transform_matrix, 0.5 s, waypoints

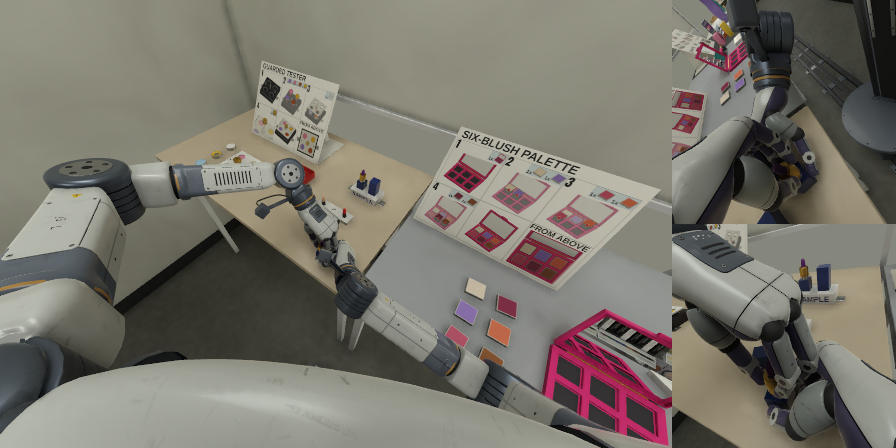R 453 102 16, 28 69 -67, 93 -37 0, 12, tips 16 28 124, 16 66 125, 7 45 62, -10 43 56, -22 42 51. L 454 105 56, 0 0 -100, 48 88 0, 13, tips 17 -33 124, 24 -61 125, 5 -62 125, -10 -40 61, -21 -40 55. Base. Head 9 52. Camera 124 12 593, 61 9 -79, 15 -99 0
right matrix: 0.245 0.929 0.275 0.453 0.619 -0.369 0.693 0.102 0.746 0.001 -0.666 0.016; gripper: 0.012; thumb: 0.016 0.028 0.124; index: 0.016 0.066 0.125; middle: 0.007 0.045 0.062; ring: -0.010 0.043 0.056; little: -0.022 0.042 0.051
left matrix: -0.879 0.476 0.000 0.454 0.476 0.879 -0.001 0.105 0.000 -0.001 -1.000 0.056; gripper: 0.013; thumb: 0.017 -0.033 0.124; index: 0.024 -0.061 0.125; middle: 0.005 -0.062 0.125; ring: -0.010 -0.040 0.061; little: -0.021 -0.040 0.055
base: 0.000 0.000 0.000
head: 0.154 0.908

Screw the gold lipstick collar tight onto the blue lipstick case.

right matrix: 0.244 0.932 0.269 0.454 0.629 -0.363 0.687 0.103 0.738 0.001 -0.675 0.016; gripper: 0.000; thumb: 0.016 0.042 0.120; index: 0.017 0.052 0.121; little: -0.021 0.041 0.051
left matrix: -0.003 1.000 -0.004 0.453 1.000 0.003 -0.001 0.104 -0.001 -0.004 -1.000 0.056; gripper: 0.001; thumb: 0.016 -0.046 0.120; index: 0.023 -0.054 0.123; middle: 0.006 -0.056 0.122; ring: -0.010 -0.041 0.057; little: -0.021 -0.040 0.052
base: 0.000 0.000 -0.001
head: 0.139 0.905
